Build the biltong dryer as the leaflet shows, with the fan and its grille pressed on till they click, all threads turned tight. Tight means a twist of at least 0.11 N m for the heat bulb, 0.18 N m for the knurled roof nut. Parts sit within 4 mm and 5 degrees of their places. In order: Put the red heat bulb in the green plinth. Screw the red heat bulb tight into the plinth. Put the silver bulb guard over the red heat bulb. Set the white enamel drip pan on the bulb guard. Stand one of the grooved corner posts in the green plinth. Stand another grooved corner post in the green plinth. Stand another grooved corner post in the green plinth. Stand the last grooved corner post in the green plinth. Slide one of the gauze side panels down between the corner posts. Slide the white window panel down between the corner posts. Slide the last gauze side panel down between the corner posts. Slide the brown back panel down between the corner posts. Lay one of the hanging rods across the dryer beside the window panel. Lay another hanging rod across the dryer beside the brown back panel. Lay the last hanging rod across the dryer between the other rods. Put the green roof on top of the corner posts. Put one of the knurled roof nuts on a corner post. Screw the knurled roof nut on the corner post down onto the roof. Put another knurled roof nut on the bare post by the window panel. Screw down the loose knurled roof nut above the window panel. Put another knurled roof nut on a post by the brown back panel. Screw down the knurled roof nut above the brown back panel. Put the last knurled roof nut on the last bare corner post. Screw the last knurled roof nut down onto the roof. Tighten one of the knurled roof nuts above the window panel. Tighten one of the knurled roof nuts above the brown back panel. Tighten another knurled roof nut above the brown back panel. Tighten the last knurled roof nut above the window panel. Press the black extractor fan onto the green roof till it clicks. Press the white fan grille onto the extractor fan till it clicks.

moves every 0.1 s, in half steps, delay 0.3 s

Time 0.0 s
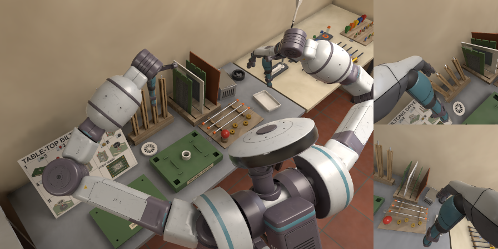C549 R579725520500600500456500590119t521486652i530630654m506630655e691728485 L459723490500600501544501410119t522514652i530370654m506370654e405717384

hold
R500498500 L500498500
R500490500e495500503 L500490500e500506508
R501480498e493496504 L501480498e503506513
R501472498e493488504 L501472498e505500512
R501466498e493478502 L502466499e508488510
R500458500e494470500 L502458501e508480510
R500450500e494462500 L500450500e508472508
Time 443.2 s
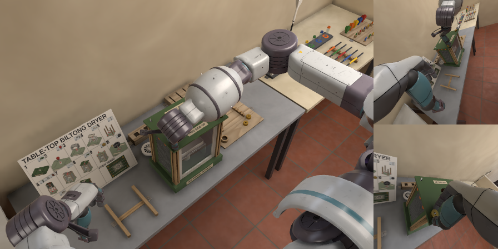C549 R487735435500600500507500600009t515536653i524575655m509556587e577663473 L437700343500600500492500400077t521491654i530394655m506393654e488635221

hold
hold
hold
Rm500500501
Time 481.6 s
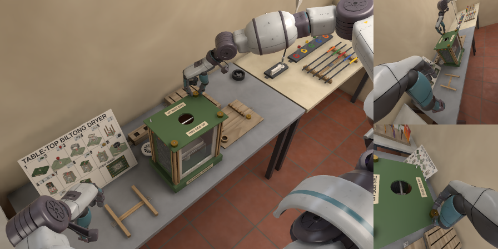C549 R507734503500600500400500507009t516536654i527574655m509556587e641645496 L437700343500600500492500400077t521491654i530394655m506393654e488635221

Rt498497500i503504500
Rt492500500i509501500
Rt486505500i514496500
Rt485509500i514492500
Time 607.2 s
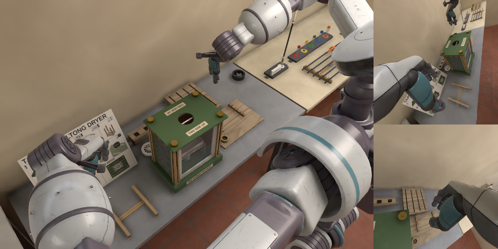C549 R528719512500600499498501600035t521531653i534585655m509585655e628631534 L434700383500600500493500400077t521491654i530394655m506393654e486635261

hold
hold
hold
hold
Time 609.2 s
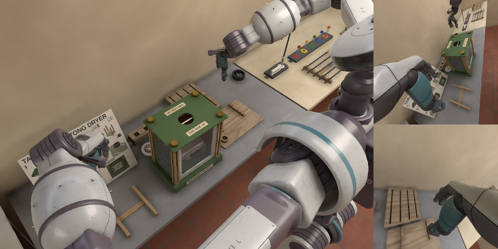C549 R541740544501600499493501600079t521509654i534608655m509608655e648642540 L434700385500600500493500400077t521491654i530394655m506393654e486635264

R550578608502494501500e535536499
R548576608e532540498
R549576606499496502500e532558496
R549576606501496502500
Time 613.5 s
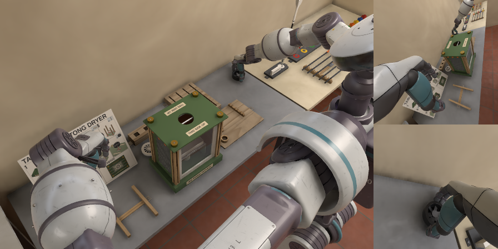C549 R576811624500600500481500598083t521506654i534610655m509608655e647684537 L434700385500600500493500400077t521491654i530394655m506393654e486635264

Rt500504500i500497500m500495500
Rt500499500i500497500m500500499
Ri500497500m500501500
Ri500497500
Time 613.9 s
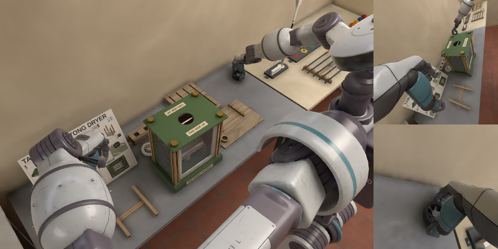C549 R576811624500600500481500598075t521509653i534606655m509602655e647684537 L434700385500600500493500400077t521491654i530394655m506393654e486635264

Ri500496500
Ri500496500
Ri500496500
Rt500506500i499498499m500497499
Rt501520499i499492499m500490498
Rt502533496i499486498m499485497
Rt502536495i499483498m499484497
Rt502537494i498480497m499481496
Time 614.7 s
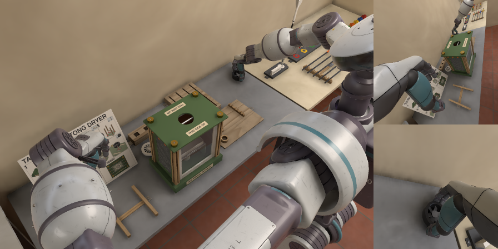C549 R576811624500600500481500598073t521507653i534600655m509602655e647684537 L434700385500600500493500400077t521491654i530394655m506393654e486635264

Ri498479497m500480496
hold
R500496500t503537494
R500482500
R500462500
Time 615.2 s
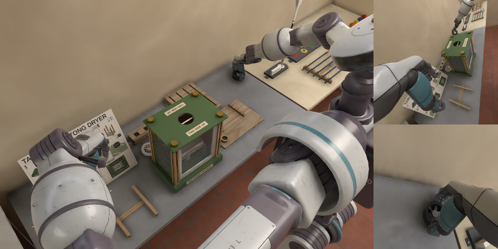C549 R576811624500600500481500598068t521511653i534599655m509600654e647684537 L434700385500600500493500400077t521491654i530394655m506393654e486635264

R500432500
R499406498e541434511
R496380493e549420511
R490372481e552420505
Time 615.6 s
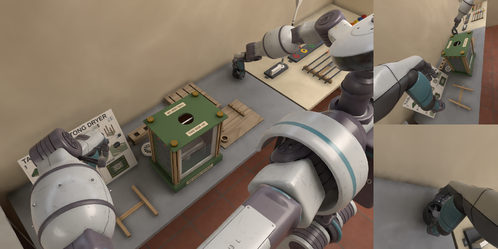C549 R576806624500600501481499598068t521511653i534599655m509600654e649682538 L434700385500600500493500400077t521491654i530394655m506393654e486635264

R480380458e551428501
R466394433e542438498
R454420407e530454497
R444436397e517464498
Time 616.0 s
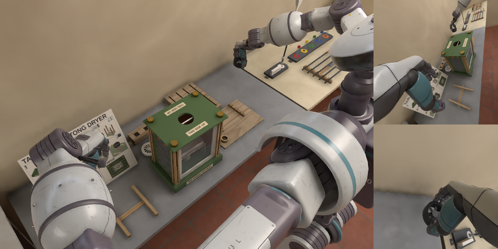C549 R575782622500600501481499598068t521511653i534599655m509600654e659668539 L434700385500600500493500400077t521491654i530394655m506393654e486635264

R441446387e504472499
R441452385e496474501
R441446387e489474501
R441450385e481476503
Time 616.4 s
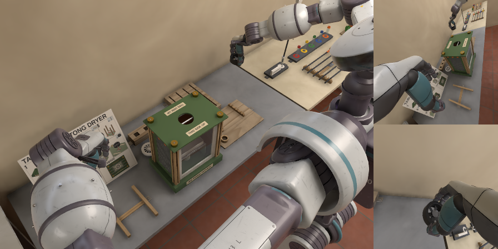C549 R565766604499600501481499598068t521511653i534599655m509600654e666657539 L434700385500600500493500400077t521491654i530394655m506393654e486635264

R441448385e474476504
R439450385e466476505
R439448385e457476505
R441450385e450476503
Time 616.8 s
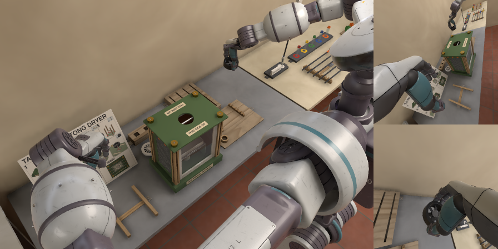C549 R554756581499600501481499598068t521511653i534599655m509600654e664653539 L434700385500600500493500400077t521491654i530394655m506393654e486635264

R441448385e443474504
R441448385e435474502
R442454383e427478502
R439446387e422474498
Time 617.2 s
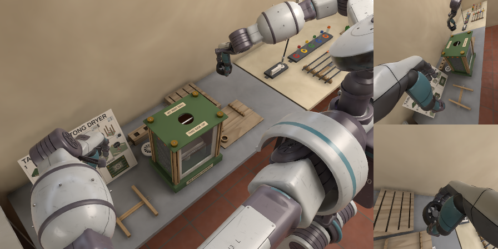C549 R542745558499600501481499598068t521511653i534599655m509600654e657648540 L434700385500600500493500400077t521491654i530394655m506393654e486635264

R439448387e415472494
R441450385e411474491
R441448387e408472486
R441450385e403472483
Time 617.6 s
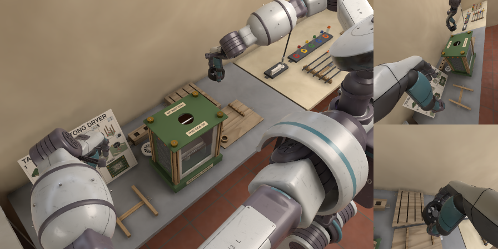C549 R531735535499600501481499598068t521511653i534599655m509600654e643643540 L434700385500600500493500400077t521491654i530394655m506393654e486635264

R441448387e400472478
R441448387e400472472
R442448388e399472466
R442448388e399472461
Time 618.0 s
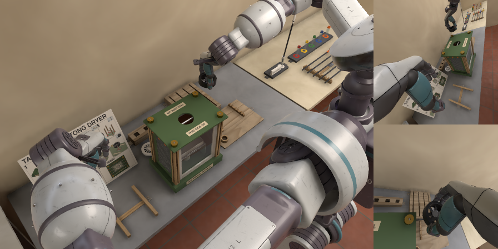C549 R519725512499600500481499598068t521511653i534599655m509600654e625638538 L434700385500600500493500400077t521491654i530394655m506393654e486635264

R442450388e398474457
R443454392e401476451
R451466409e415482453
R461488426e430494461
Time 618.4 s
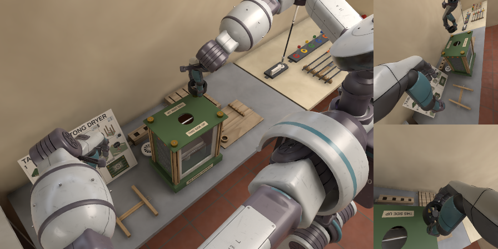C549 R508715489500600500481500598068t521511653i534599655m509600654e604632531 L434700385500600500493500400077t521491654i530394655m506393654e486635264

R476524448e447516474
R485554471e462534486
R494576490e477544494
R499582498e484548500
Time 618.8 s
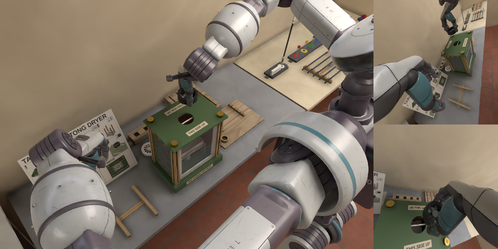C549 R499710471500600500481500598068t521511653i534599655m509600654e586628522 L434700385500600500493500400077t521491654i530394655m506393654e486635264

R502568501e489540501
R500548500e494528500
R500524500
hold
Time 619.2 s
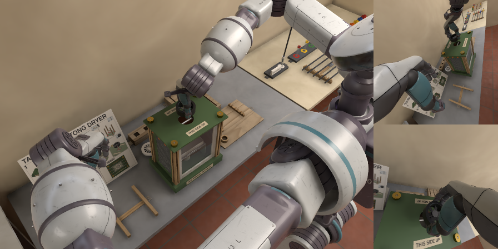C549 R497724468500600500481500598068t521511653i534599655m509600654e580636520 L434700385500600500493500400077t521491654i530394655m506393654e486635264

hold
hold
hold
hold
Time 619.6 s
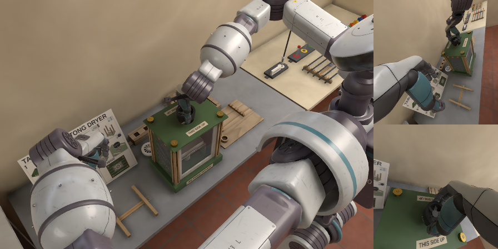C549 R497729468500600500481500598068t521511653i534599655m509600654e579640519 L434700385500600500493500400077t521491654i530394655m506393654e486635264

R500504500
R500508500
R502512499
R502510499
R500510500
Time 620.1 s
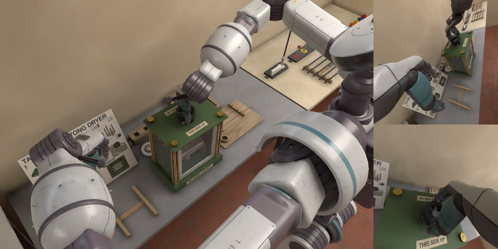C549 R497730468500600500481500598068t521511653i534599655m509600654e579640520 L434700385500600500493500400077t521491654i530394655m506393654e486635264

R500510500
R500512500
R500512500
R500510500
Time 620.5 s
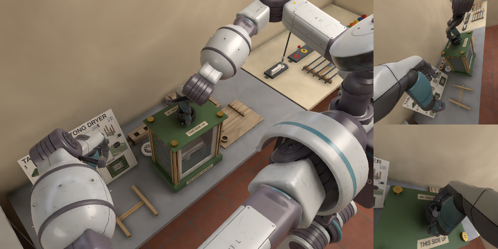C549 R497732468500600500481500598068t521511653i534599655m509600654e579642520 L434700385500600500493500400077t521491654i530394655m506393654e486635264

R500500500
hold
Rt504538494i498481497
hold
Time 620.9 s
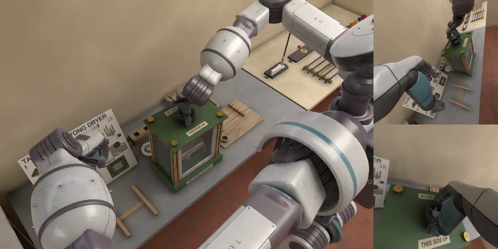C549 R497733468500600500481500598068t521511653i534599655m509600654e578643520 L434700385500600500493500400077t521491654i530394655m506393654e486635264

hold
hold
hold
hold
